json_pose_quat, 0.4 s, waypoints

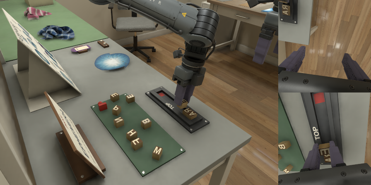R 330 -233 855, 0 -17 -98, -1 98 -17, 27. L 462 -38 1026, 0 0 -100, 0 100 0, 94. Camera 738 -671 1305, -68 44 -58, 55 84 0
{"right": {"position": [0.330, -0.233, 0.855], "rotation": [0.000, -0.003, 0.996, -0.087], "gripper": 0.027}, "left": {"position": [0.462, -0.038, 1.026], "rotation": [0.000, 0.000, 1.000, 0.000], "gripper": 0.094}}

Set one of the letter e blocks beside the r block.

{"right": {"position": [0.332, -0.233, 0.849], "rotation": [0.000, -0.002, 0.996, -0.086], "gripper": 0.000}, "left": {"position": [0.462, -0.037, 1.025]}}
